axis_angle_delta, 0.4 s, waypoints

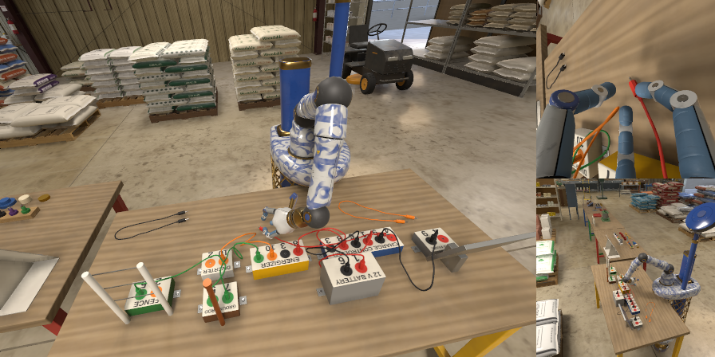R 356 -218 58, -58 -51 -64, 48 42 -77, 28, tips 0 -22 147, 19 11 147, -19 11 147. Base. Camera 963 -264 714, -80 8 -60, 14 99 -6

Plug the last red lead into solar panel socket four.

position: -1.0 -1.4 -4.2; rotation: 0.66 -0.63 0.40 7.7; gripper: 2.8; thumb: 0.0 0.0 0.0; index: 0.0 0.0 0.0; middle: -0.1 0.0 0.0
base: 0.0 0.0 0.0
